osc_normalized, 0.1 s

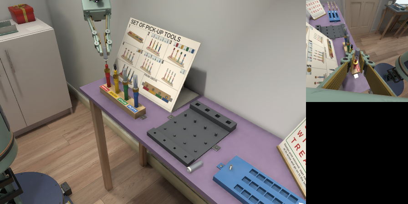R 568 -113 199, -33 -69 -64, -90 43 0, 16. Camera 74 -961 637, 54 59 -59, 74 -67 1

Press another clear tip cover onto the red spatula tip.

[-0.001, 0.004, -0.062, 0.000, 0.000, 0.000, 1.00]
